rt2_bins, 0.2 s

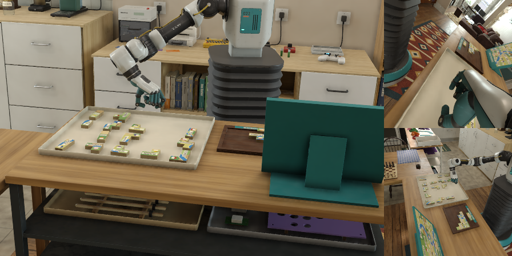R 428 -419 53, 0 1 -100, 23 97 1, 23, tips 16 21 107, 17 73 108, 6 43 74, -10 40 66, -21 39 59. Base. Camera 2376 -359 708, -94 5 -35, 4 100 3

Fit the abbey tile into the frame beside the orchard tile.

0 128 128 128 128 128 128 194 128 128 128 128 128 128 128 128 128 128 128 128 128 128 128 127 98 130
